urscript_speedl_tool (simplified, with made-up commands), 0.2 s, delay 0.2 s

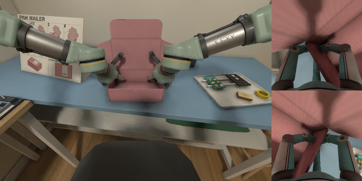R 117 325 448, 1 78 62, 99 -7 7, 5, tips 0 -15 131, 8 5 128, -6 4 130. L -115 329 461, 5 75 65, 98 10 -19, 3, tips 0 14 132, 5 -5 133, -5 -4 133. Base. Head 0 41. Camera 357, 0 66 75, 100 0 0

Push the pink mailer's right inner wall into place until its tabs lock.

right: speedl(in_tool([0.000, 0.004, 0.000, 0.04, 0.02, -0.04]), a=5)
right: rq_move(255)
right: set_thumb([0.000, 0.006, -0.002])
right: set_index([0.000, 0.000, 0.000])
right: set_middle([0.006, -0.005, -0.002])
left: speedl(in_tool([0.000, 0.000, 0.000, 0.00, 0.00, 0.00]), a=5)
left: rq_move(235)
left: set_thumb([0.000, 0.000, 0.000])
left: set_index([0.000, 0.000, 0.000])
left: set_middle([0.000, 0.000, 0.000])
set_base([0.000, 0.000, 0.00])
set_head([0.00, 0.00])
